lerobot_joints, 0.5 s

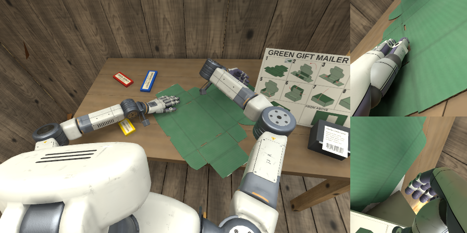R joints 86 24 -86 65 34 -100 2, 691 -308 902, -20 -87 -45, 91 1 -42, 57, tips 15 11 124, 21 83 126, 4 83 125, -12 83 121, -28 85 109. L joints 67 42 -84 94 63 -29 11, 617 77 755, 19 -20 -96, -66 70 -28, 34, tips 55 -104 74, 26 -147 92, 4 -158 96, -18 -148 93, -40 -122 85. Torso joints 563. Base. Camera 44 -145 1533, 58 17 -80, 15 -98 -10
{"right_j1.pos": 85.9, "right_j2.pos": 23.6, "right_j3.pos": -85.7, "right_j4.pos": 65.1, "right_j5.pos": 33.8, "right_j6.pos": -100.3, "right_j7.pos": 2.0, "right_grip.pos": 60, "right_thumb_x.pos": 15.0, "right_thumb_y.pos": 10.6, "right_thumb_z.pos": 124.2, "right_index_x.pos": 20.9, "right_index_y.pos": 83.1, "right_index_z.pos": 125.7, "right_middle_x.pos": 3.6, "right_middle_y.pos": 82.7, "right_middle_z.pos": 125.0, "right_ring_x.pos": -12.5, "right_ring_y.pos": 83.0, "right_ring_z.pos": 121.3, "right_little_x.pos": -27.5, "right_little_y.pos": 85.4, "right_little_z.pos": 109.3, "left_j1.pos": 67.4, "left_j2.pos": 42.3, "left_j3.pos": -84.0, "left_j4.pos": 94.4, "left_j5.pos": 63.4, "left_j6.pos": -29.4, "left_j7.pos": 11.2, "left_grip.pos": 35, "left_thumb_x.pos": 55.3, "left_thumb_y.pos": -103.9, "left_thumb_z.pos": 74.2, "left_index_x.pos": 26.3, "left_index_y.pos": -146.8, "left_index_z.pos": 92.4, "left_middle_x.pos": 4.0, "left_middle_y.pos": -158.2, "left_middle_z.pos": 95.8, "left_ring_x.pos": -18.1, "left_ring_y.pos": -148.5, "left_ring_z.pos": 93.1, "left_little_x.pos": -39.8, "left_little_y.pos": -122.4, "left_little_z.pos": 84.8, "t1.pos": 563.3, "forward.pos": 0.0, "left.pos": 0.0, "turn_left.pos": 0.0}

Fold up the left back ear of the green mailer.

{"right_j1.pos": 85.9, "right_j2.pos": 23.6, "right_j3.pos": -85.7, "right_j4.pos": 65.1, "right_j5.pos": 33.8, "right_j6.pos": -100.3, "right_j7.pos": 2.0, "right_grip.pos": 60, "right_thumb_x.pos": 15.1, "right_thumb_y.pos": 10.6, "right_thumb_z.pos": 124.8, "right_index_x.pos": 20.8, "right_index_y.pos": 83.1, "right_index_z.pos": 125.7, "right_middle_x.pos": 3.7, "right_middle_y.pos": 82.9, "right_middle_z.pos": 125.1, "right_ring_x.pos": -12.5, "right_ring_y.pos": 83.2, "right_ring_z.pos": 121.4, "right_little_x.pos": -27.1, "right_little_y.pos": 84.7, "right_little_z.pos": 109.3, "left_j1.pos": 67.3, "left_j2.pos": 44.5, "left_j3.pos": -82.2, "left_j4.pos": 102.4, "left_j5.pos": 53.1, "left_j6.pos": -36.9, "left_j7.pos": 24.8, "left_grip.pos": 28, "left_thumb_x.pos": 55.3, "left_thumb_y.pos": -103.8, "left_thumb_z.pos": 74.2, "left_index_x.pos": 27.3, "left_index_y.pos": -141.3, "left_index_z.pos": 98.9, "left_middle_x.pos": 4.9, "left_middle_y.pos": -149.7, "left_middle_z.pos": 105.4, "left_ring_x.pos": -17.3, "left_ring_y.pos": -142.4, "left_ring_z.pos": 100.2, "left_little_x.pos": -39.8, "left_little_y.pos": -122.4, "left_little_z.pos": 85.7, "t1.pos": 563.7, "forward.pos": 0.0, "left.pos": 0.0, "turn_left.pos": 0.0}
